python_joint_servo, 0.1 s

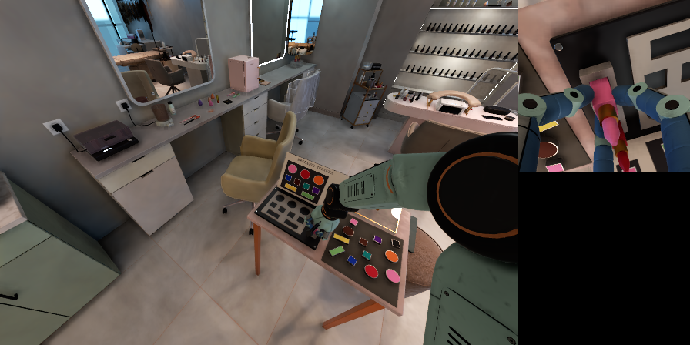R joints -14 25 116 3 22 -17, 450 125 58, 16 9 -98, 87 46 18, 19, tips 0 -19 146, 15 8 146, -15 8 146. Torso joints 287. Base. Camera 50 235 689, 69 22 -69, 31 -95 0
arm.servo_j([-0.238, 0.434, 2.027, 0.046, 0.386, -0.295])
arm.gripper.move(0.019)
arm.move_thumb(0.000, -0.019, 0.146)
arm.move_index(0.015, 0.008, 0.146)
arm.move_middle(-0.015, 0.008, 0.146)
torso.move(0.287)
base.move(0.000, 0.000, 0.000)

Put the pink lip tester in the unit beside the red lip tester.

arm.servo_j([-0.237, 0.445, 2.029, 0.048, 0.372, -0.297])
arm.gripper.move(0.004)
arm.move_thumb(0.000, -0.010, 0.142)
arm.move_index(0.005, 0.002, 0.141)
arm.move_middle(-0.007, 0.004, 0.142)
